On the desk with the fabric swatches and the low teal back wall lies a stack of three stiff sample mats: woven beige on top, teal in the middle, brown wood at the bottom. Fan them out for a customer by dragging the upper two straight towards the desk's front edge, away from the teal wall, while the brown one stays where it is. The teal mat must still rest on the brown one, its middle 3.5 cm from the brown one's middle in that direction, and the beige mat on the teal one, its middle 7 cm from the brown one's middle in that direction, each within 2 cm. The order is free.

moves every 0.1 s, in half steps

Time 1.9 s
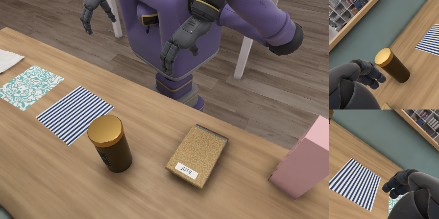C550 R441593429500600500424500434083t517489604i526592607m507592607e406553501 L508587365500600501576500565083t517511604i526408607m507408607e585588389

R501498504 L501498504
Lt509494502i500497499m500497499
Lt536472499i500489497m500489497
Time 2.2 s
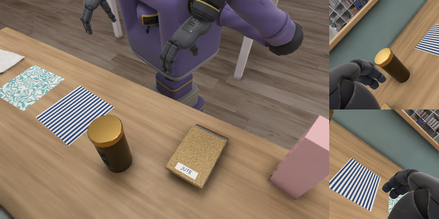C550 R441593429500600500424500434083t517489604i526592607m507592607e406553501 L508587365500600501576499565083t518510605i526408606m507408606e585588389

Lt551446486i500473488m500473488
Lt540427469i500472486m500472486
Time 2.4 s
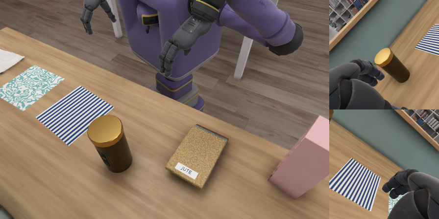C550 R441593429500600500424500434083t517489604i526592607m507592607e406553501 L508587365500600501576499565077t550488604i526397603m507397603e585588389

Lt503424459i500478486m500478486
Lt483447470i500488490m500488490
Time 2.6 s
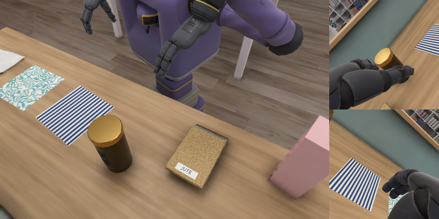C550 R441593429500600500424500434083t517489604i526592607m507592607e406553501 L508587365500600501576499565045t573439578i526379593m507379593e585588389

Lt483476486i500491491m500491491
Lt490493498i500497497m500497497
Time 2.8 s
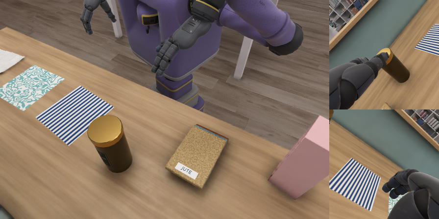C550 R441593429500600500424500434083t517489604i526592607m507592607e406553501 L508587365500600501576499565026t557415565i526373588m507373588e585588389

Lt499500501i500512509m500512509
Lt502503502i500533517m500533517
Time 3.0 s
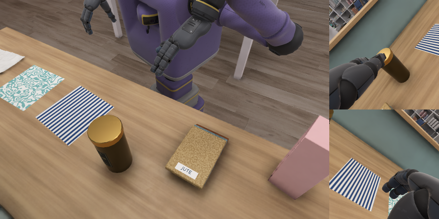C550 R441593429500600500425500434083t517489604i526592607m507592607e406553501 L508587365500600501576499565027t555414565i526372587m507372587e585588389

Lt501503502i500543513m500543513
Lt501502502i500534506m500534506
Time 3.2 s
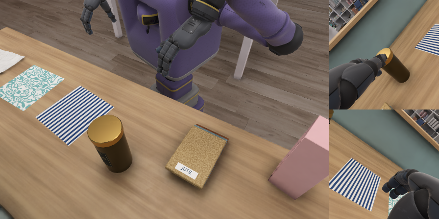C550 R441593429500600500425500434083t517489604i526592607m507592607e406553501 L508587365500600501576499565000t556416567i526400602m507400602e585588389

Lt503502500
Li500509499m500509499
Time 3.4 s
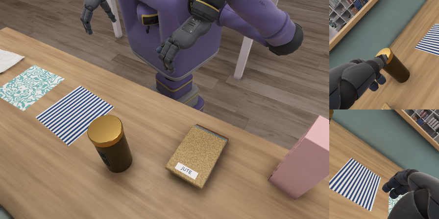C550 R441593429500600500425500434083t517489604i526592607m507592607e406553501 L508587365500600501576499565000t557417567i526417603m507417603e585588389

Lt502502501i500505499m500505499
hold
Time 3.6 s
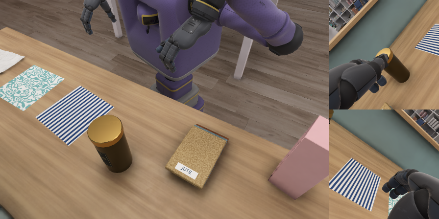C550 R441593429500600500425500434083t517489604i526592607m507592607e406553501 L508587365500600501576499565000t558418567i526420602m507420602e585588389

L502506491498498500500
L505520473498494500500
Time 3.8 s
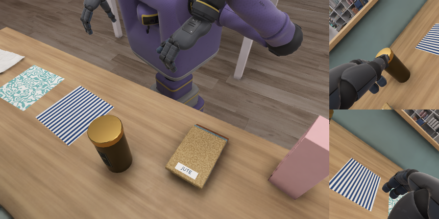C550 R441593429500600500425500434083t517489604i526592607m507592607e406553501 L508588365500600500576500565000t558419568i526421602m507421602e584590388

L505538452498490502500
L507552436496488503500
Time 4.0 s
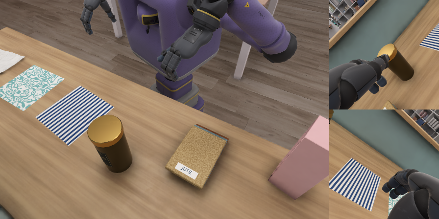C550 R441593429500600500425500434083t517489604i526592607m507592607e406553501 L509592359499600500573501568000t558419568i526421602m507421602e582596387

L509562427496486503500
L509564429494486503500
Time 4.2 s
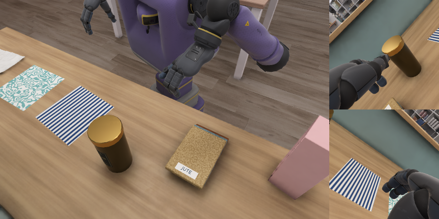C550 R441593428500600500425500434083t517489604i526592607m507592607e406553501 L509598352498600499571502571000t558419568i526421602m507421602e580604387

L508566431494486503500
L506568432494486503500
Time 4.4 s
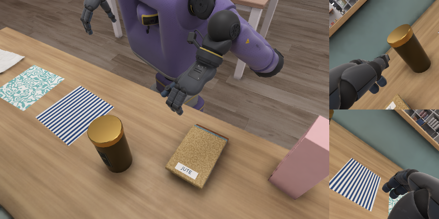C550 R441593429500600500425500434083t517489604i526592607m507592607e406553501 L510607342497600497566504575000t558419568i526421602m507421602e579610388

L506572432494486503500
L506572434494486501500
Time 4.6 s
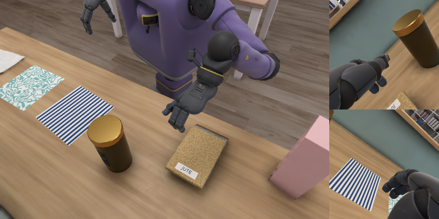C550 R441593429500600500425500434083t517489604i526592607m507592607e406553501 L511616334496600495561506579000t558419568i526421602m507421602e578615389

L507570438496488501500
L506566442496492503500
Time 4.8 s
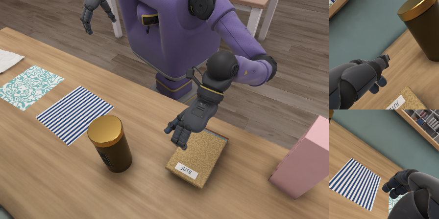C550 R441593429500600500425500434083t517489604i526592607m507592607e406553501 L511624327496600494557507581000t558419568i526421602m507421602e577617390

L506554454
L506538468498498500500
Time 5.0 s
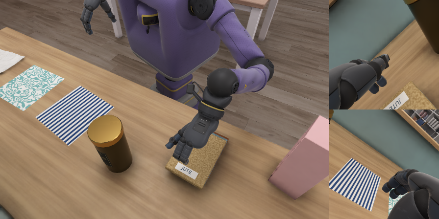C550 R441593429500600500425500434083t517489604i526592607m507592607e406553501 L512631321495600493556508582000t558419568i526421602m507421602e576620390

L503520483
hold
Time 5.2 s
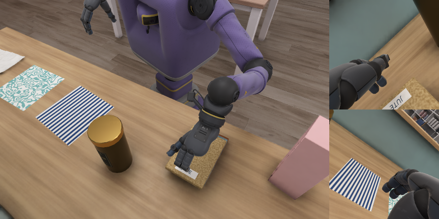C550 R441593429500600500425500434083t517489604i526592607m507592607e406553501 L512634318495600493556509583000t558419568i526421602m507421602e575620390

L500496502
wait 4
L501494506
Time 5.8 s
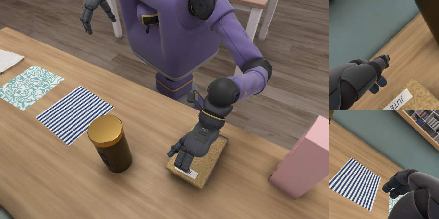C550 R441593429500600500425500434083t517489604i526592607m507592607e406553501 L512634318495600493556509583000t558419568i526421602m507421602e575620390

L501492508
hold
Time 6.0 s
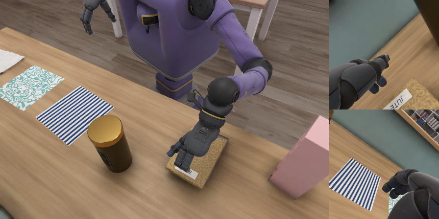C550 R441593429500600500425500434083t517489604i526592607m507592607e406553501 L512633318495600493556509583000t558419568i526421602m507421602e575620390

hold
L489532484
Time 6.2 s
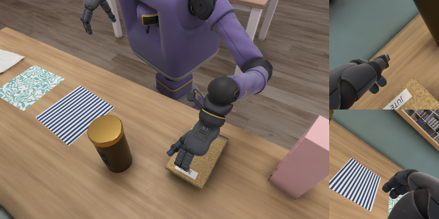C550 R441593429500600500425500434083t517489604i526592607m507592607e406553501 L512633319495600493556509583000t558419568i526421602m507421602e575620390

L480566469
L486580478
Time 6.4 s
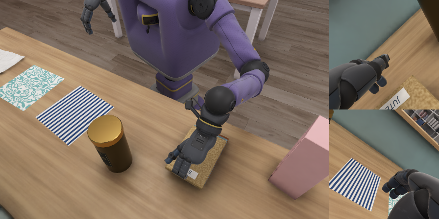C550 R441593429500600500425500434083t517489604i526592607m507592607e406553501 L511639316495600493556509583000t558419568i526421602m507421602e572623390

L495572495
L503542508
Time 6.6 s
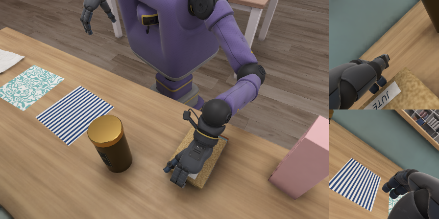C550 R441593428500600500425500434083t517489604i526592607m507592607e406553501 L509649314495600493556509583000t558419568i526421602m507421602e571626391

L509510515
L512494522
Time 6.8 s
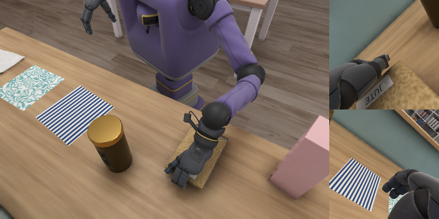C550 R441593429500600500425500434083t517489604i526592607m507592607e406553501 L510651315495600493556509583000t558419568i526421602m507421602e572627392

L518490531
L521488535
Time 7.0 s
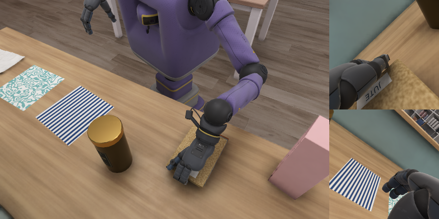C550 R441593429500600500425500434083t517489604i526592607m507592607e406553501 L512651318495600493556509583000t558419568i526421602m507421602e575627394

L523488536
L523488536
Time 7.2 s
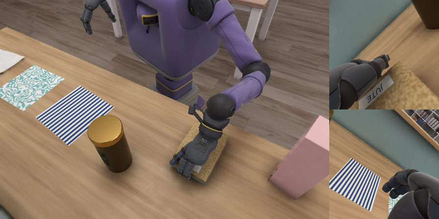C550 R441593429500600500425500434083t517489604i526592607m507592607e406553501 L515650321495600492556509583000t558419568i526421602m507421602e578628397

L521490539
L521490539
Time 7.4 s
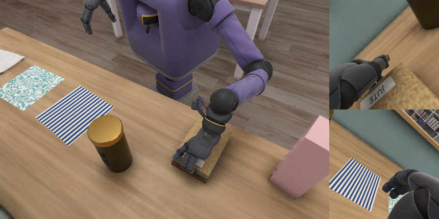C550 R441593429500600500425500434083t517489604i526592607m507592607e406553501 L517649324495600492555509583000t558419568i526421602m507421602e581628399

L521490535
L514484522
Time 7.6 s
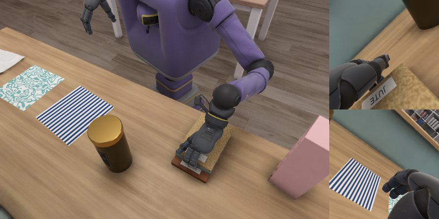C550 R441593429500600500425500434083t517489604i526592607m507592607e406553501 L519648328495600492555509583000t558419568i526421602m507421602e584630402

L506478511
L510482519
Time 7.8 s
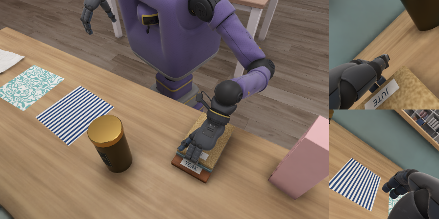C550 R441593429500600500425500434083t517489604i526592607m507592607e406553501 L520646330495600493555509583000t558419568i526421602m507421602e584629402

L518488533
L523492538
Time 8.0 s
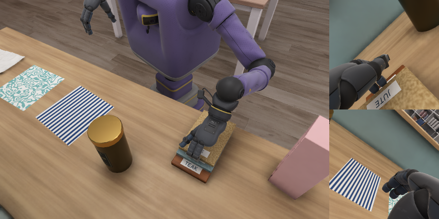C550 R441593428500600500425500434083t517489604i526592607m507592607e406553501 L522645332495600493555509583000t558419568i526421602m507421602e586631405

L520492533
L511496518
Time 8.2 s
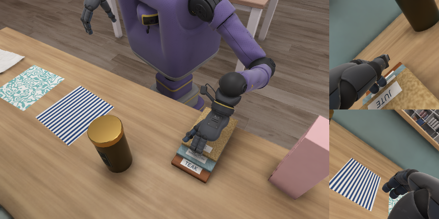C550 R441593429500600500425500434083t517489604i526592607m507592607e406553501 L525645336495600492555509583000t558419568i526421602m507421602e587632408

hold
hold
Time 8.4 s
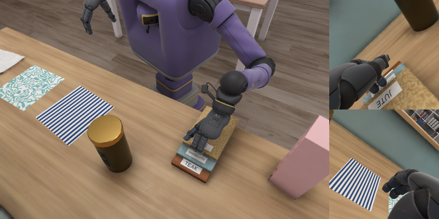C550 R441593429500600500425500434083t517489604i526592607m507592607e406553501 L525645337495600492555509583000t558419568i526421602m507421602e587632408

L501496504
L501492504
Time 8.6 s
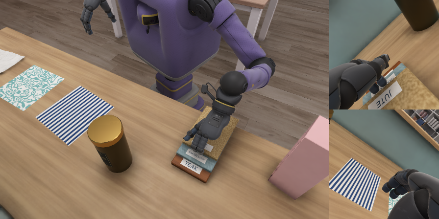C550 R441593429500600500425500434083t517489604i526592607m507592607e406553501 L525645337495600493555509583000t558419568i526421602m507421602e587632408

L498474500
L498452500
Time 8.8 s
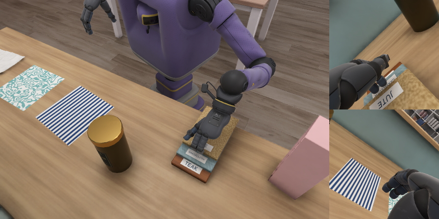C550 R441593429500600500425500434083t517489604i526592607m507592607e406553501 L525642337495600493555509583000t558419568i526421602m507421602e587631407

L506430513
L518418531
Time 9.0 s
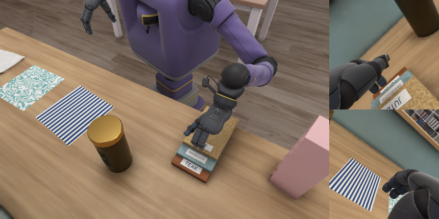C550 R441593428500600500425500434083t517489604i526592607m507592607e406553501 L526636337495600493555509583000t558419568i526421602m507421602e588629405

L529418548
L535430557
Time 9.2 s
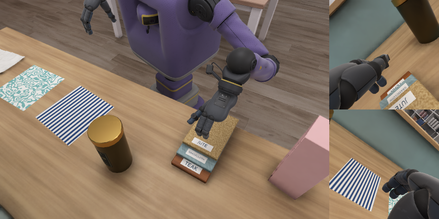C550 R441593429500600500425500434083t517489604i526592607m507592607e406553501 L528629340495600492555509583000t558419568i526421602m507421602e589627405

L529452550
L521472535
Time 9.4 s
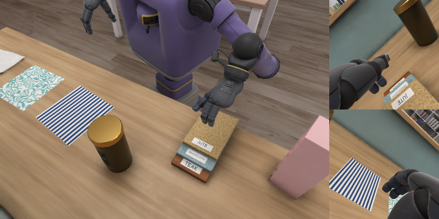C550 R441593429500600500425500434083t517489604i526592607m507592607e406553501 L532621347495600492555509583000t558419568i526421602m507421602e589628406

L511484518
hold
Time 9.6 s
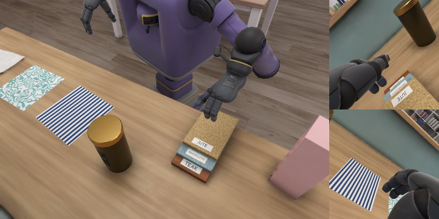C550 R441593429500600500424500434083t517489604i526592607m507592607e406553501 L533620349495600492555509583000t558419568i526421602m507421602e590628407

hold
hold
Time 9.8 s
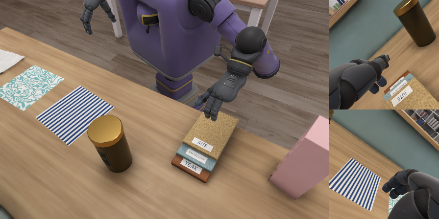C550 R441593429500600500425500434083t517489604i526592607m507592607e406553501 L534620349495600493555509583000t558419568i526421602m507421602e590628407

hold
hold
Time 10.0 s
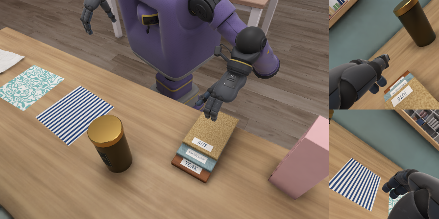C550 R441593429500600500425500434083t517489604i526592607m507592607e406553501 L534620349495600493555509583000t558419568i526421602m507421602e590628407

hold
hold
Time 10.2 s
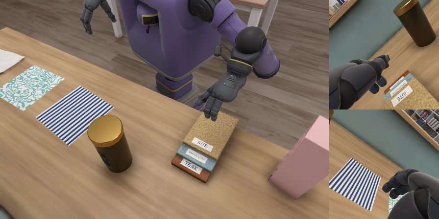C550 R441593429500600500425500434083t517489604i526592607m507592607e406553501 L534620349495600493555509583000t558419568i526421602m507421602e590628407

hold
hold
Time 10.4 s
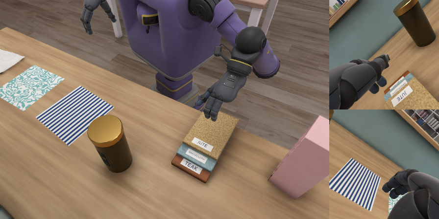C550 R441593429500600500425500434083t517489604i526592607m507592607e406553501 L534620349495600493555509583000t558419568i526421602m507421602e590628407

done
